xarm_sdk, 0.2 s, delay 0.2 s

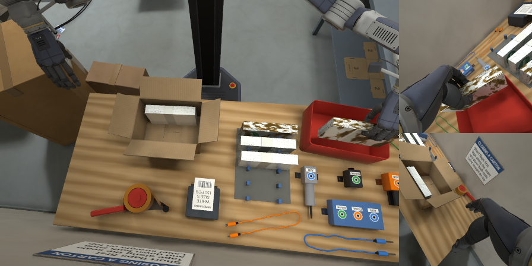R 404 -415 326, 0 0 -100, 90 43 0, 96, tips 15 -12 123, 21 106 124, 4 106 125, -13 107 122, -28 104 102. L 539 542 245, 0 0 -100, -98 17 0, 25, tips 15 -28 124, 21 -67 125, 4 -68 125, -13 -68 121, -28 -65 109. Base. Camera 811 64 926, -32 -7 -94, -6 100 -5
right.set_servo_cartesian([404.1, -414.6, 326.3, -179.8, 0.1, 115.2])
right.set_gripper_position(850)
right.move_thumb(14.9, -12.0, 123.1)
right.move_index(21.1, 105.7, 124.2)
right.move_middle(4.0, 106.3, 125.3)
right.move_ring(-12.5, 106.7, 121.6)
right.move_little(-28.2, 104.4, 102.2)
left.set_servo_cartesian([538.7, 541.5, 244.9, -179.9, -0.1, -100.1])
left.set_gripper_position(222)
left.move_thumb(15.2, -27.5, 124.0)
left.move_index(20.7, -67.5, 125.3)
left.move_middle(4.0, -67.8, 125.0)
left.move_ring(-12.6, -67.9, 121.2)
left.move_little(-27.9, -65.4, 109.0)
base.move(0.0, 0.0, 0.0)

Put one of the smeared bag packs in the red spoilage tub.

right.set_servo_cartesian([404.2, -414.7, 326.5, -179.8, 0.0, 115.2])
left.set_servo_cartesian([531.7, 556.3, 237.2, -179.9, -0.1, -100.5])
left.set_gripper_position(95)
left.move_thumb(15.6, -42.5, 120.0)
left.move_index(20.7, -59.0, 123.0)
left.move_middle(4.2, -63.4, 123.7)
left.move_ring(-12.5, -66.4, 120.8)
left.move_little(-27.8, -65.8, 109.0)
